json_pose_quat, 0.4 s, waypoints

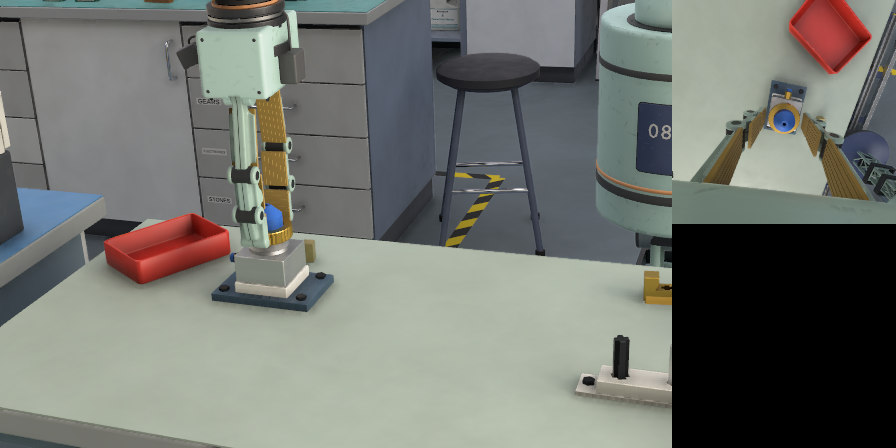R 773 -418 104, 0 1 -100, -100 -7 0, 71. Camera 1909 164 608, -85 -37 -38, -37 93 -6
{"arm": {"position": [0.773, -0.418, 0.104], "rotation": [0.002, -0.732, 0.681, 0.002], "gripper": 0.071}}

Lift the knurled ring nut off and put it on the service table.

{"arm": {"position": [0.773, -0.418, 0.103], "rotation": [0.002, -0.466, 0.885, 0.001]}}
